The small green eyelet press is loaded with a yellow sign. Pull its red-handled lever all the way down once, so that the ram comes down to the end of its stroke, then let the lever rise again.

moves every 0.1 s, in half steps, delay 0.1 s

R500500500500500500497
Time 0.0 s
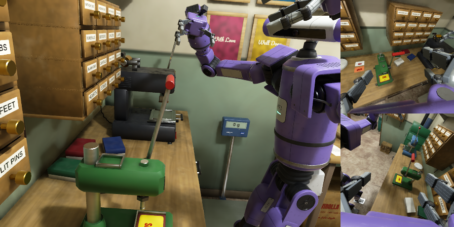C520 R527512509500548413401486492128e563550599 L552493396423550539525467591128e625538344

R497498486502500500500
R492494463506502501492
R490492437510504503500
R486490417515506505493
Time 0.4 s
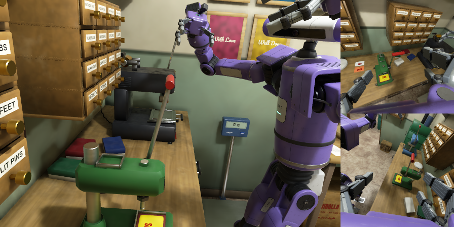C520 R526512504499551414401485492120e561547597 L552493396423550539525467591128e625538344

R483490407519508504500
R480490401519508504493
R480490399519508506500
R480492399521508506491
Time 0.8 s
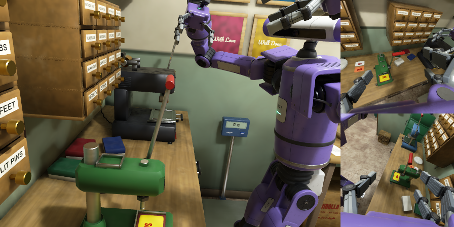C520 R522510483494562422401484495108e551535585 L552493396423550539525467591128e625538344

R480494399523510506500
R478496398525510508489
R476500398525512510500
R476504400527512509488
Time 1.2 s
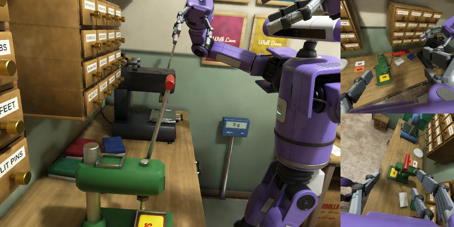C520 R517509461487575435402480497091e542520566 L552493396423550539525467591128e625538344

R475508406531512509500
R475512414533514509488
R477518426533514509500
R478522438531512511496
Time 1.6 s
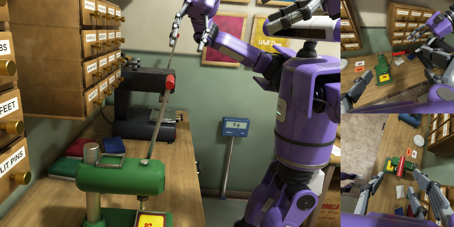C520 R512511442478587456403476501072e541504541 L551493395423550539525467591128e625538344

R479526454531512511500
R481528468529512509500
R486526481525510508500
R491522491519508506500
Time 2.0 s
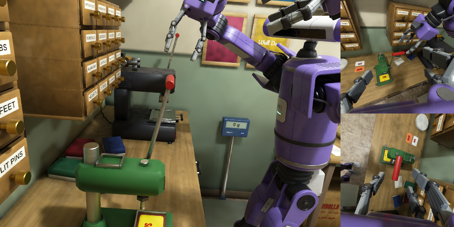C520 R508516433470593477405470502070e545497520 L552493395423550539525467591128e625538344

R494514497510506503500
R496506500504502502500
R498500502
hold
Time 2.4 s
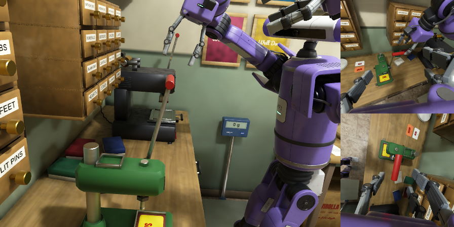C520 R506519431467594487406467503070e546495514 L552493395423550539525467591128e625538344

R500500500500500500492
R496514496
R489534495500500500484
R483554494
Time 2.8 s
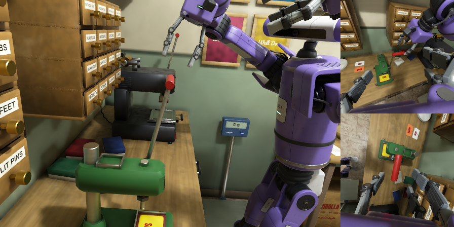C520 R506521431467594487406467503070e546496514 L552493396423550539525467591128e625538344

R477564492500500500476
R479562492
R485550491500498500487
R491532495
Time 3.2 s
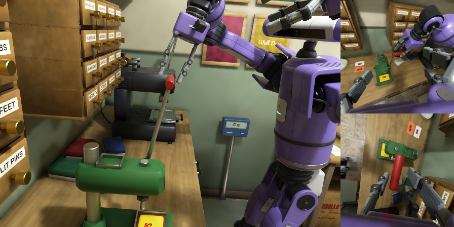C520 R501534430467594488406467503044e543503514 L551493396423550539525466591128e625538344

R494518499
R496508500
hold
hold
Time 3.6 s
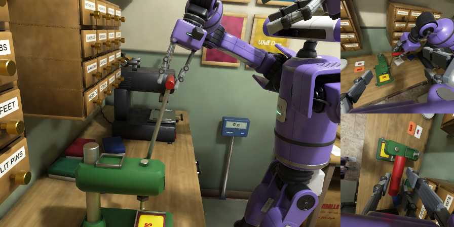C520 R500538429467594487406467502038e542505514 L552493396423550539525467591128e625538344

R500500500500502500462
hold
hold
hold
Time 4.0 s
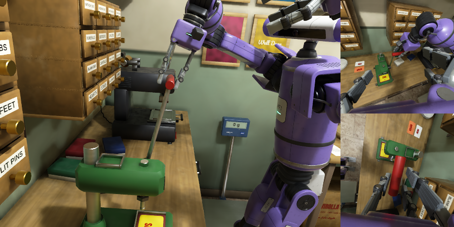C520 R500538429467594488406467503038e542505514 L552493396423550539525467591128e625538344

hold
hold
hold
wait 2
R518504500498500504500
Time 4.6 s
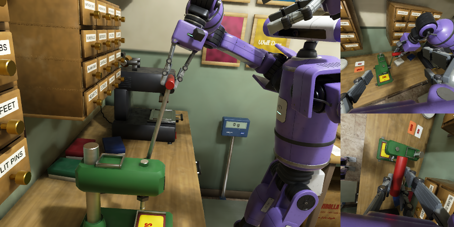C520 R501538429467594488405468503025e542505514 L552493396423550539525467591128e625538344

R542512500499500506500e494508517
R570522499501500506500
R586532498500500504500
R590540497501500506500
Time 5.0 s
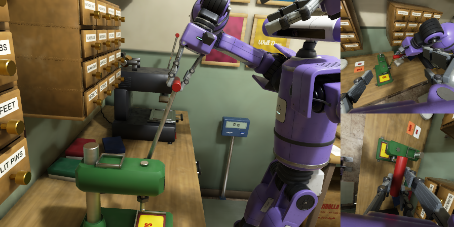C520 R508540429462592487408462503025e541506517 L551493396423550540525466591128e625538344

R588546497501500506500
R586556498501500506500
R582562498501500508500
R578568498501500508500
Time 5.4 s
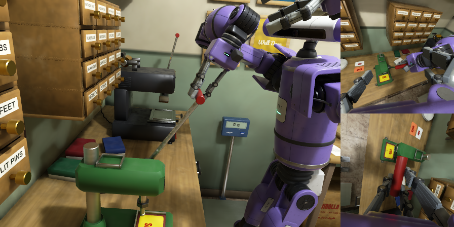C520 R526549428454588488411454503025e541507518 L551493396423550539525466591128e625538344

R574572499501500508500
R568578497501500506500
R562584498501500506500
R556588498501500506500
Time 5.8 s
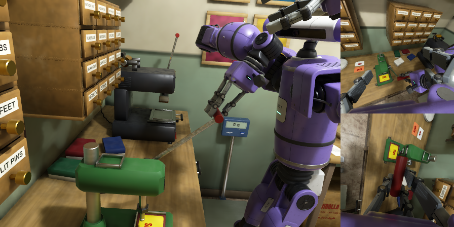C520 R540563428446583488416446503025e541510513 L551493396423550539525466591128e625538344

R550588499501500506500
R542584498501500506500
R534576499501498506500
R526566499500498504500
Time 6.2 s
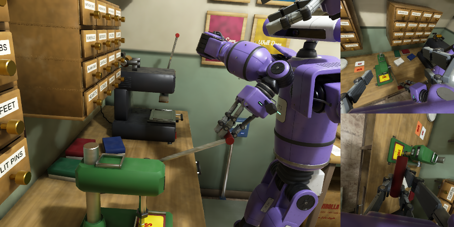C520 R549580428439579488421439503025e541517504 L551493396423550539525467591128e625538344

R520556500500500502500
R516546498500500500500
R514540499500500498500
R512532499500500498500
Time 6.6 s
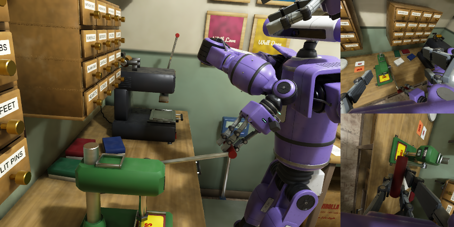C520 R552590428435575488424435502025e542522499 L551493396423550539525467591128e625538344

R510526499
R508522499
R508520499
R508520499500500496500
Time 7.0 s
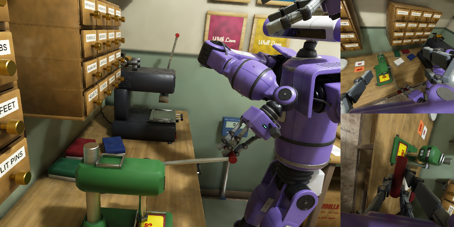C520 R553594428434575488425434502025e543524497 L551493396423550539525467591128e625538344

hold
hold
hold
R504498500499498494500
R500472500499498490500
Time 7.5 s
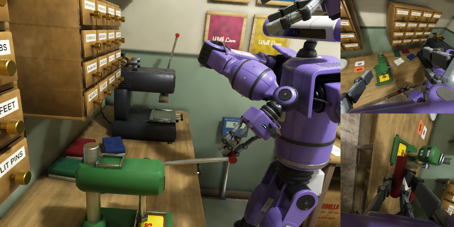C520 R553594428434574488425434503025e543524497 L551493396423550539525467591128e625538344

R492442499501500488500
R484426500501500488500
R476418500499500488500
R470416499499500488500
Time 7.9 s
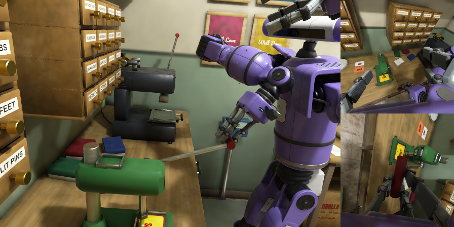C520 R549580428441580488419441502025e541518504 L551493396423550539525466591128e625538344

R462416500499500488500
R458418500499500488500
R452420499499498488500
R446426499499498488500
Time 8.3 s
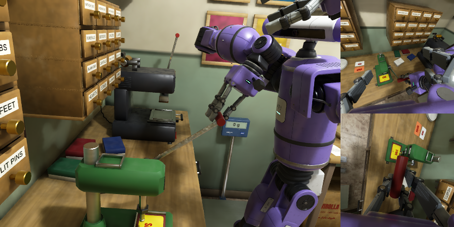C520 R539564428449585488414448503025e540511514 L551493396423550539525466591128e625538344

R440430500499500490500
R436436500499500490500
R428442501499500490500
R424448499499500490500
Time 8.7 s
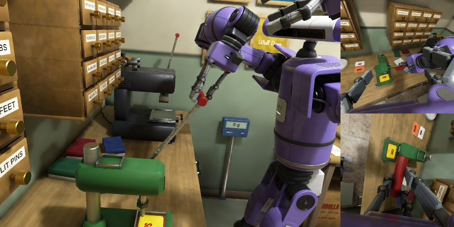C520 R522548429458590488409458503025e541507518 L551493395423550539525467591128e625538344

R430458501499500492500
R440468500497500494500
R454476501498500496500
R466482499500500496521
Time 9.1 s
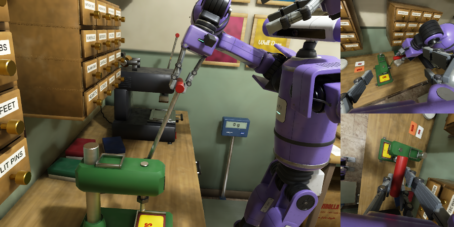C520 R506540429465593487406466503025e541506517 L551493395423550539525467591128e625538344

R480488500
R492492499
hold
R500498500
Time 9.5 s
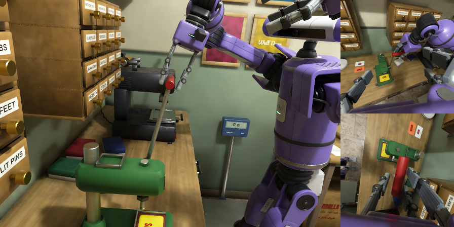C520 R502538429467594487406467503046e542505515 L552493396423550539525467591128e625538344

R496502500500500500500
hold
hold
hold
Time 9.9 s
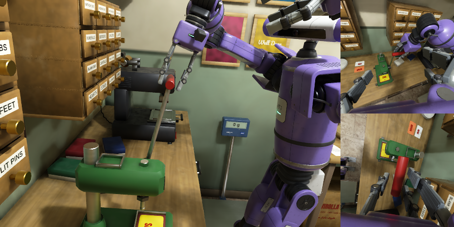C520 R502538429467594487406467503046e542505515 L551493395423550539525466591128e625538344

hold
hold
R508480501500500500512
R519460504500500500518
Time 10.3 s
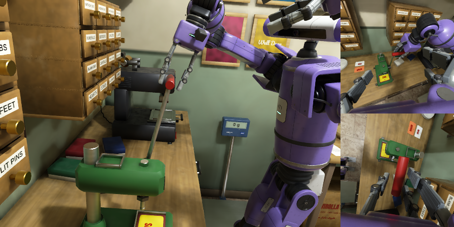C520 R502538429467593487406467503046e542505515 L552493396423550539525467591128e625538344

R533440509
R545434510500500500523
R555436509
R563444506500500498513
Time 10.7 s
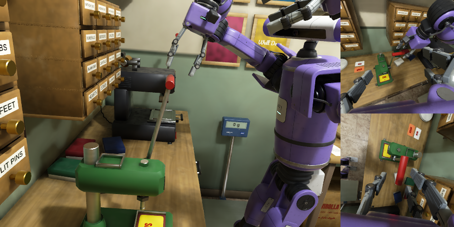C520 R510525431466593487406466503068e544499516 L552493396423550539525467591128e625538344

R569456503e523452510
R573466503500500500506e527446513
R567478503
R552488501
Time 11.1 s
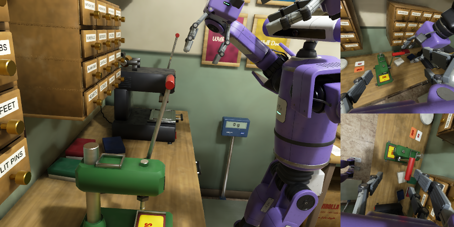C520 R523517431466593487406467503079e549489518 L551493395423550539525466591128e625538344

R526496499
R504500500502500498500
hold
R500500500
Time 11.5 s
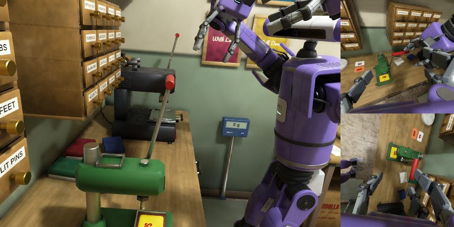C520 R530515432467593487406467503080e551486519 L551493396423550539525466591128e625538344

hold
hold
hold
R500500500
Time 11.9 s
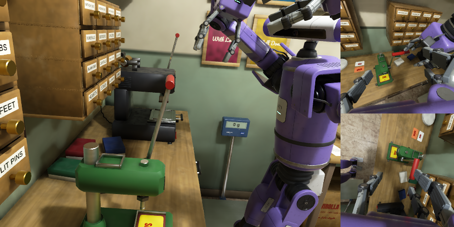C520 R530515432467593487406467503080e551486519 L552493396423550539525467591128e625538344

hold
hold
hold
hold
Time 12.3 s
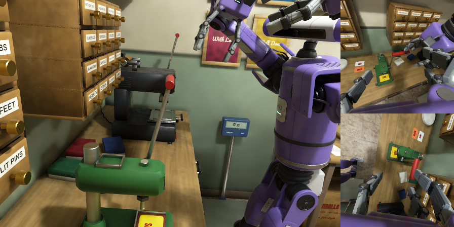C520 R530515432467594487406467503080e551486519 L552493396423550539525467591128e625538344

hold
hold
hold
hold
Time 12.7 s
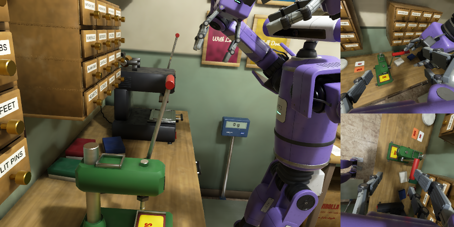C520 R530515432467594487406467503080e551486519 L551493396423550539525467591128e625538344

hold
hold
hold
hold
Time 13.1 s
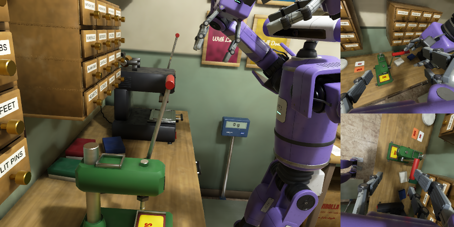C520 R530515432467594487406467503080e551486519 L552493396423550539525467591128e625538344

done
